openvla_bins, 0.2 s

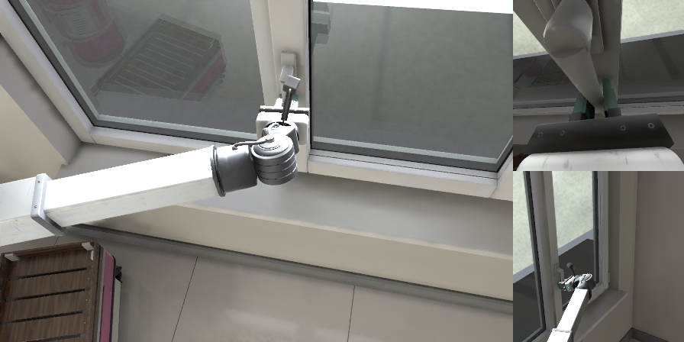R 65 -134 938, 18 -63 76, 98 7 -17, 17. Camera 1666, -11 -52 -85

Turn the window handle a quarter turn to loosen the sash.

138 129 125 123 151 114 0
